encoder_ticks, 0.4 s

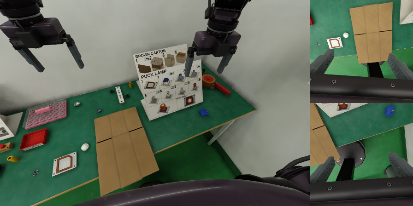R joints -21 146 40 105 -78 50 142, 444 -239 437, 0 0 -100, 0 -100 0, 110. L joints 152 23 -139 85 -84 54 129, 503 224 471, 0 0 -100, 0 -100 0, 110. Torso joints 785. Base. Camera 130 -17 690, 62 -10 -78, -16 -99 0
1812,3711,2508,3244,1166,2618,3662,110,3772,2315,466,3015,1093,2668,3519,110,785,0,0,2048

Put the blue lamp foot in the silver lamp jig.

1809,3718,2513,3242,1166,2620,3667,110,3771,2319,462,3013,1094,2667,3514,110,785,-4,-39,2026
